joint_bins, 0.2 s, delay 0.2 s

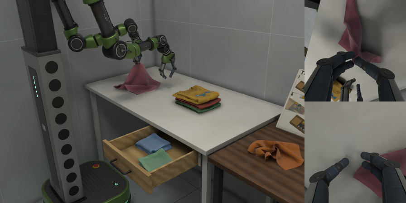R joints -10 13 80 -14 -58 -152, 597 -145 880, -4 6 -100, -97 23 6, 26, tips 0 -22 146, 12 20 147, -12 21 147. L joints -25 8 101 -20 -88 -125, 497 31 958, -13 -19 -97, 85 48 -21, 0, tips 0 7 142, 12 -9 145, -12 -9 145. Torso joints 744. Base. Camera -599 -1566 1479, 55 74 -38, 79 -61 -5

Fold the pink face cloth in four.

125 132 122 126 129 132 52 128 128 128 128 128 128 128 128 128 137 131 114 126 149 118 0 128 127 128 128 128 128 128 128 128 128 128 128 128
